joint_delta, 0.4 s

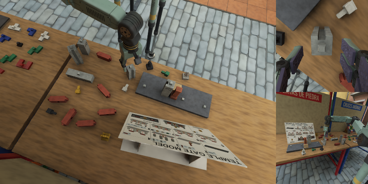R joints 32 110 -83 115 -69 88 35, 601 205 132, 0 0 -100, 76 -66 0, 62. Torso joints 614. Base. Camera 959 376 761, -35 -11 -93, -41 91 5

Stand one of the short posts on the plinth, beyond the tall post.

R495476456518459467516500
